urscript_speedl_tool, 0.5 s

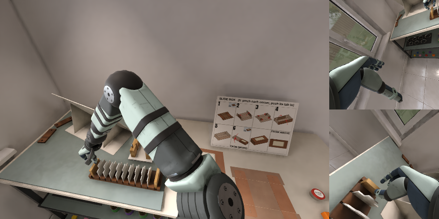R -334 589 367, 10 99 -3, -97 11 23, 11, tips 12 22 104, 13 56 106, 5 37 62, -8 34 55. L -461 343 -220, 1 100 -1, 72 -1 -69, 81, tips 13 10 103, 18 -89 104, 3 -89 105, -11 -90 102. Base. Head -61 38. Camera 694, 0 61 79, 100 0 0

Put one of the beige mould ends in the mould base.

speedl(in_tool([-0.003, 0.000, 0.008, 0.00, 0.00, 0.00]), a=5) # right
rq_move(220) # right
set_thumb([0.000, 0.000, 0.000]) # right
set_index([0.000, 0.000, 0.000]) # right
set_middle([0.000, 0.000, 0.000]) # right
set_ring([0.000, 0.000, 0.000]) # right
speedl(in_tool([0.000, 0.000, 0.000, 0.00, 0.00, 0.00]), a=5) # left
rq_move(0) # left
set_thumb([0.000, 0.000, 0.000]) # left
set_index([0.000, 0.000, 0.000]) # left
set_middle([0.000, 0.000, 0.000]) # left
set_ring([0.000, 0.000, 0.000]) # left
set_base([0.000, 0.000, 0.000])
set_head([0.00, 0.00])
